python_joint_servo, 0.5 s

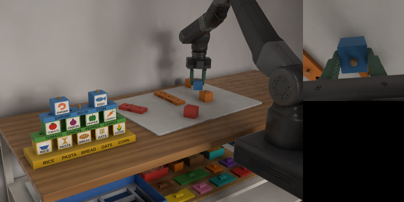R joints 9 59 57 0 63 20, 688 -167 80, 0 0 -100, -49 -87 0, 43. Torso joints 531. Base. Camera -518 902 541, 79 -52 -33, -55 -83 1
arm.servo_j([0.160, 1.038, 1.001, 0.002, 1.097, 0.356])
arm.gripper.move(0.043)
torso.move(0.531)
base.move(0.000, 0.000, 0.000)

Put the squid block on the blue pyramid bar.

arm.servo_j([0.017, 0.847, 1.128, 0.000, 1.163, 0.229])
arm.gripper.move(0.033)
